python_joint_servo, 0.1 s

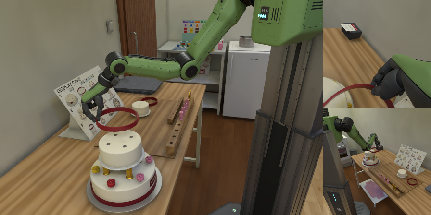R joints 29 14 78 -74 22, 628 -303 251, -3 2 -100, 90 -43 -4, 0, tips 15 41 124, 24 52 125, 7 53 124, -10 43 56. Torso joints 929. Base. Camera 808 511 676, -44 -78 -44, -86 51 -3
arm.servo_j([0.500, 0.247, 1.354, -1.293, 0.385])
arm.gripper.move(0.000)
arm.move_thumb(0.015, 0.041, 0.124)
arm.move_index(0.024, 0.052, 0.125)
arm.move_middle(0.007, 0.053, 0.124)
arm.move_ring(-0.010, 0.043, 0.056)
torso.move(0.929)
base.move(0.000, 0.000, 0.000)

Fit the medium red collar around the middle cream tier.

arm.servo_j([0.499, 0.247, 1.357, -1.294, 0.386])
arm.move_thumb(0.023, 0.079, 0.102)
arm.move_index(0.018, 0.031, 0.113)
arm.move_middle(0.004, 0.035, 0.113)
base.move(-0.001, 0.000, 0.090)
